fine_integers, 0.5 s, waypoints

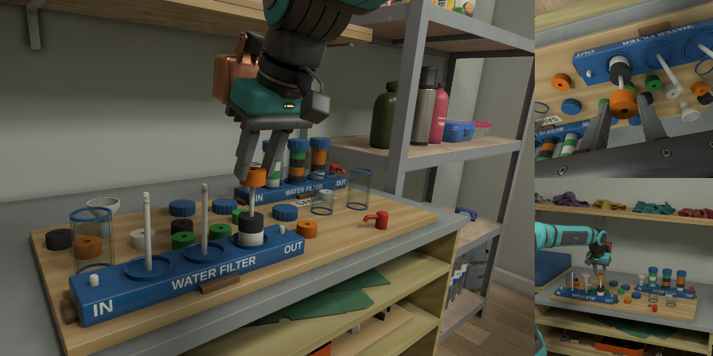R 500 -133 158, 37 -3 -93, 9 100 0, 35. Camera 144 185 267, 70 -67 -25, -68 -73 5
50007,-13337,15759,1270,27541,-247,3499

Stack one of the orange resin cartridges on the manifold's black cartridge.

50007,-13339,10959,1260,27611,-224,2904
